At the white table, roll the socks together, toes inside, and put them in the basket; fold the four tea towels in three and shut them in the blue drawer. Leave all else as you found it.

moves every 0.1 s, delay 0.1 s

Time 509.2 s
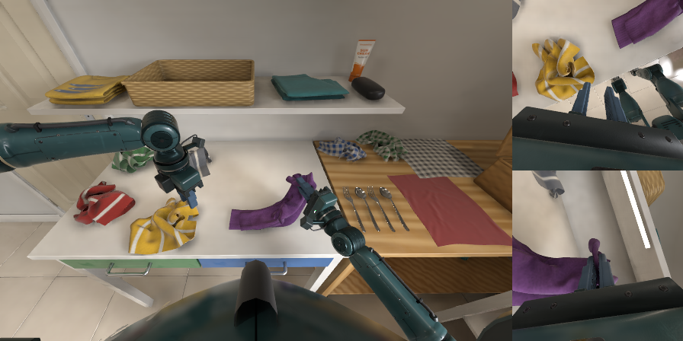C543 R531605351456493590511401497007e587609234 L454599323500600500577500436026e387535289 E500543

hold
hold
R500500500505501490500
R500500500509501480500
R500500500511502476500
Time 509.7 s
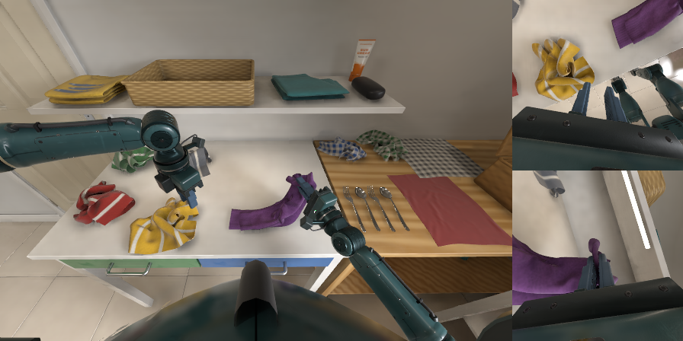C543 R531605351456493590506400495007e587609234 L454599323500600500577500436026e387535289 E500543

R500499500512502476495
R500500500512502476500
R500500500511501476500
R500500500511501476500
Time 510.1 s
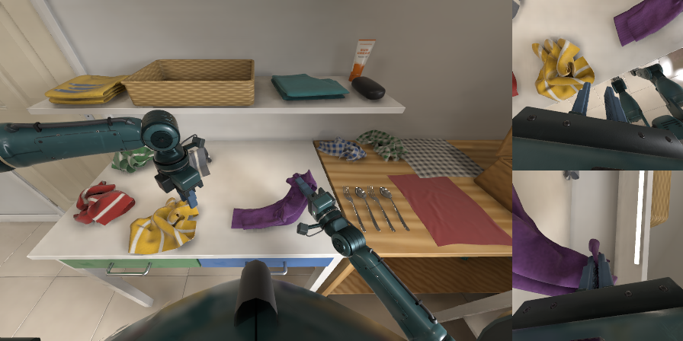C543 R531605351456493590471407479005e587609233 L454599323500600500577500436026e387535289 E500543

R500500500512502476500
R500500500512502476500
R500500500512502476500
R501500500512502476500
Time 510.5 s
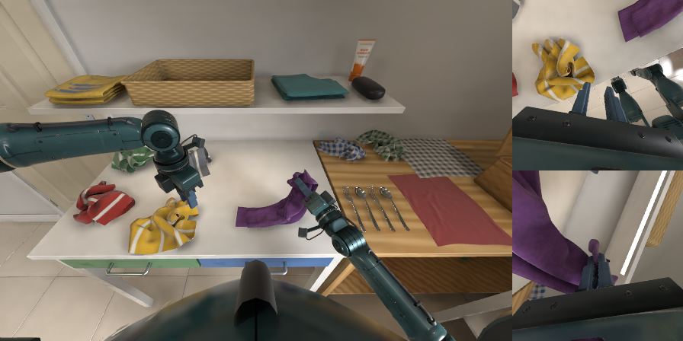C543 R531605351456493590441427466005e587609234 L454599323500600500577500436026e387535289 E500543

R500500500511502476500
R500500500511502476500
R500500500512502476500
R500500500512501476500
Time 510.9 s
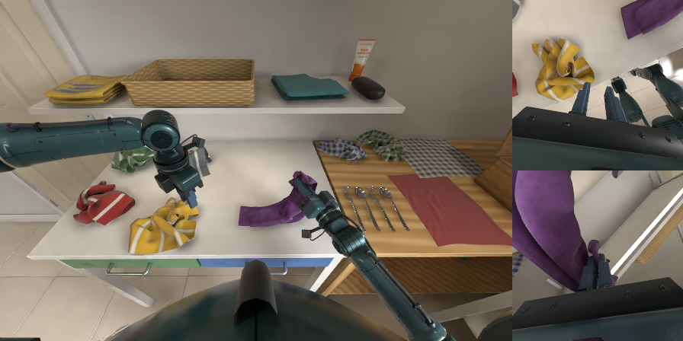C543 R531605351456493590420458458005e587609234 L454599323500600500577500436026e387535289 E500543

R500500500512501476500
R500500500511502476500
R500500500511502476500
R500499500512502476500
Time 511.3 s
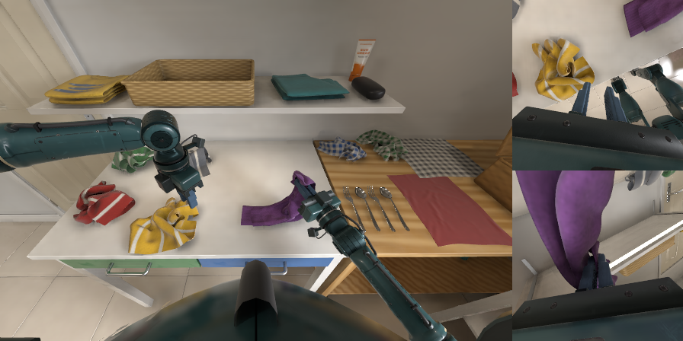C543 R531605351456493590410496456005e587609234 L454599323500600500577500436026e387535289 E500543

R500500500512502476500
R500500500512502476500
R500500500512502476500
R500500500511502477500
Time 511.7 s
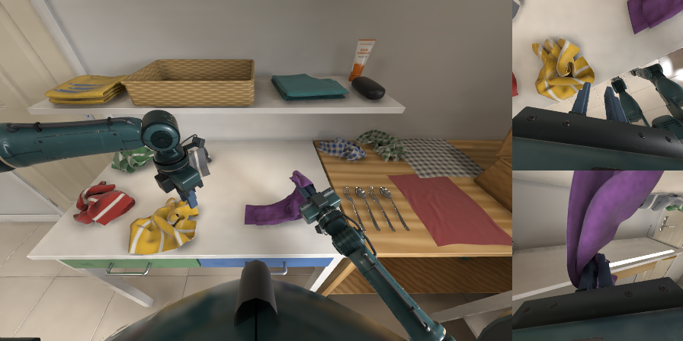C543 R531605351456493590415535461005e587609234 L454599323500600500577500436026e387535289 E500543

R500500500511502477500
R500500500511501476500
R500500500512501476500
R500500500512502476500
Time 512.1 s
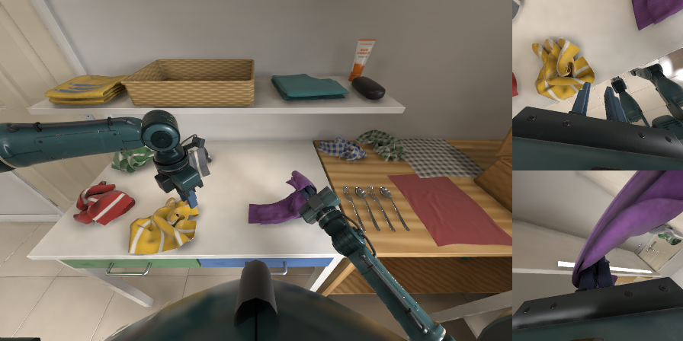C543 R531605351456493590431567472005e587609234 L454599323500600500577500436026e387535289 E500543

R500500500512502476500
R500499500512502476500
R500500500512502476500
R500500500511502476500
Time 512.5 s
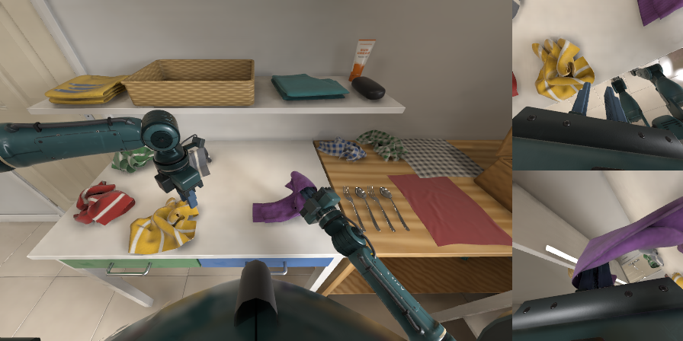C543 R531605351456493590459590487005e587609234 L454599323500600500577500436026e387535289 E500543

R500500500511502476500
R500499500512502476500
R500500500511501478500
R500500500507501486500
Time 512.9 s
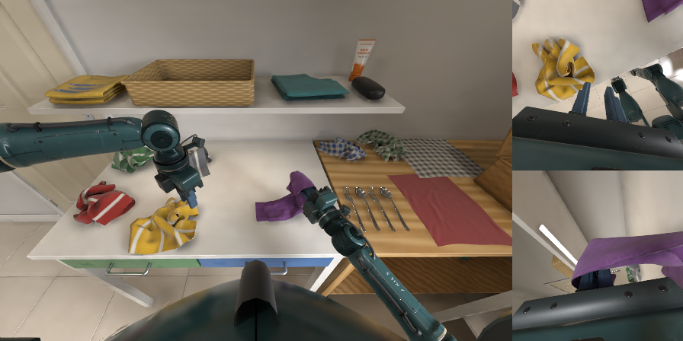C543 R531605351456493590492600504005e587609234 L454599323500600500577500436026e387535289 E500543

hold
hold
hold
hold
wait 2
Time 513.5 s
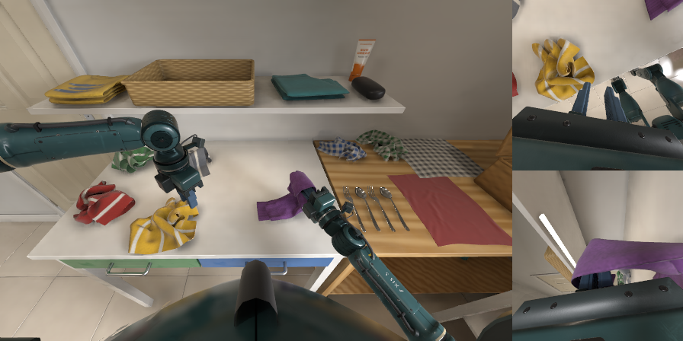C543 R531605351456493590505599510005e587609234 L454599323500600500577500436026e387535289 E500543

R500500500505500490500
R500500500510501480500
R501500500511502476500
R500500500511502477500
